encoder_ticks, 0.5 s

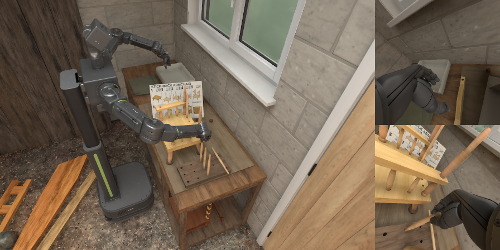R joints 86 71 -110 82 127 -41 -60, 523 -384 255, 1 1 -100, 65 76 1, 3, tips 12 30 105, 18 47 106, 4 44 105, -11 39 102, -23 41 92. L joints 111 63 -122 98 66 -61 92, 575 373 359, 6 -20 -98, -71 -70 10, 52, tips 13 -7 104, 17 -72 105, 3 -72 105, -10 -72 102, -23 -74 92. Torso joints 826. Base. Camera 52 -1202 1243, 30 67 -68, 92 -40 2
3025,2851,801,2982,3492,1583,1368,3,12,30,105,18,47,106,4,44,105,-11,39,102,-23,41,92,3311,2764,655,3161,2794,1349,3095,52,13,-7,104,17,-72,105,3,-72,105,-10,-72,102,-23,-74,92,826,0,0,2048

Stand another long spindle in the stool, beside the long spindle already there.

3134,2786,812,2943,3443,1496,1501,0,13,36,103,17,42,104,4,45,105,-11,39,102,-23,41,92,3309,2763,654,3160,2793,1351,3095,52,13,-7,104,17,-72,105,3,-72,105,-10,-72,102,-23,-74,92,827,0,0,2048
